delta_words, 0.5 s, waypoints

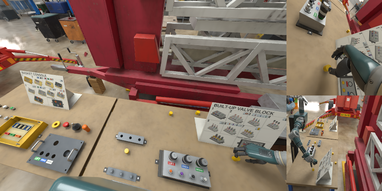R 567 652 91, -1 100 1, -83 -1 56, 37, tips 15 21 124, 24 72 125, 6 72 125, -10 40 66, -21 39 60. Base. Camera 733, 0 75 66, 100 1 0

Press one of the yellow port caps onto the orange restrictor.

R right 14 down 25 away 4 cw 2 close 1t500500500i500500500m500500500l500500500 B500500500
